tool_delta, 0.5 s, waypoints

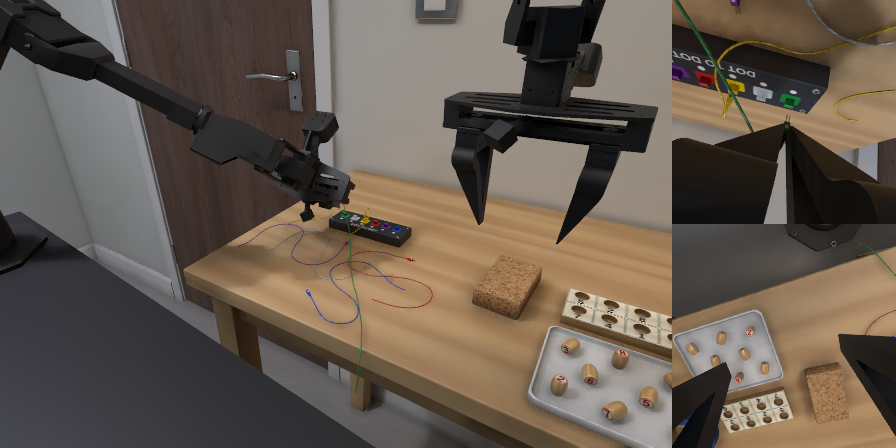R 162 176 340, 1 100 -1, -81 1 59, 66. L -9 321 705, 44 65 62, -82 1 57, 3. Camera 383, -1 46 89, 100 2 0

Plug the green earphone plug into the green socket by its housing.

R500500500500500500500 L489503522499516499497
